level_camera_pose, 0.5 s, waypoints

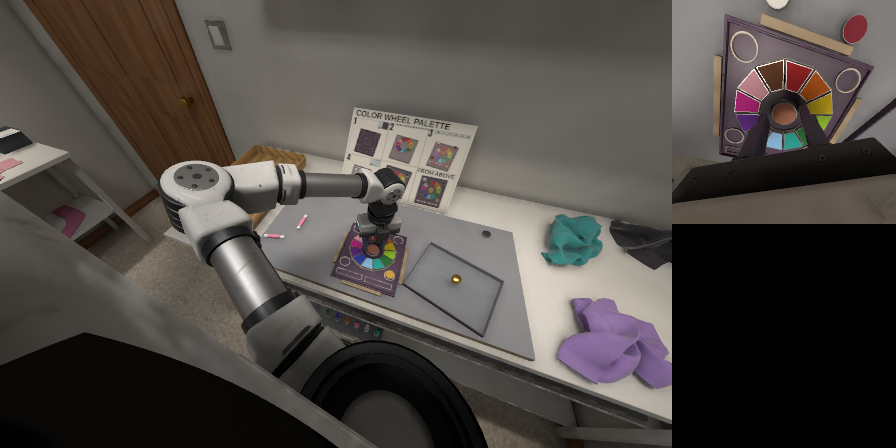R 114 547 398, 0 100 0, 99 0 15, 43. Base. Camera 1360, 0 75 66, 100 0 0
R528637349500600500599500515043 B500500500

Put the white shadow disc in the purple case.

R529634376500600500596500473043
